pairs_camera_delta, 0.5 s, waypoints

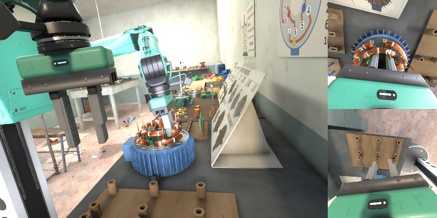R -113 40 280, 14 96 23, -99 14 -1, 32. L 23 71 613, 26 94 20, -23 26 -94, 21. Base. Camera 1122, -13 -96 -23

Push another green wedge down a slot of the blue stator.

R: position x=+0 y=+0 z=+0 rotation rx=-0.1 ry=+0.0 rz=+0.0 | L: position x=-7 y=-29 z=-7 rotation rx=+0.0 ry=+0.0 rz=+0.0 | base forward=+0 left=+0 turn_left=+0.0
